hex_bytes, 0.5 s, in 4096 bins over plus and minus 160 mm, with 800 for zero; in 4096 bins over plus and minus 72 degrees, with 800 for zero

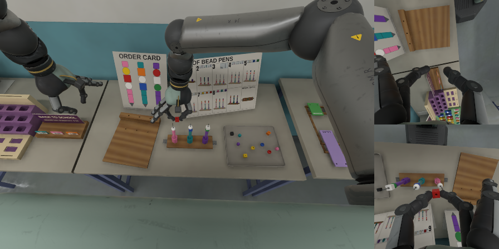R -39 536 357, -9 97 -20, -99 -11 -7, 12, tips 0 -17 145, 23 92 138, 0 13 147, -23 92 138. L -361 430 335, 1 100 0, -33 0 -94, 27, tips 0 23 144, 23 -100 131, 0 -22 146, -23 -102 129. Base. Head 2 59. Camera 763, 0 86 52, 100 0 0

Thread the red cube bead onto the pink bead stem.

6FB8F98688497F67DBFFF8008008008008008008008008008008008008097FD7FC800800800C89800800800800800800800800800800800800800800800800800
